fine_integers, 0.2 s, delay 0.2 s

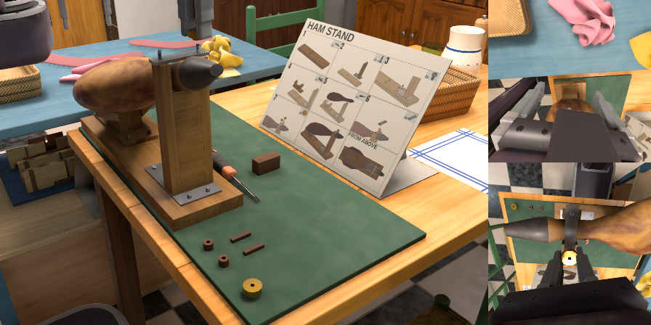R 358 -202 1104, -1 0 -100, -26 97 0, 27. L 325 332 1017, 0 0 -100, 97 -24 0, 94. Base. Camera -22 -930 1310, 47 73 -50, 84 -55 -1
35792,-20201,110395,4103,-31050,50,2697,32500,33233,101682,-24765,-19294,56,9375,0,0,0

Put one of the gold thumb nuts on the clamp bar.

35852,-20222,110041,4103,-31051,54,0,32507,33227,101679,-24762,-19291,53,9375,-4,2,2
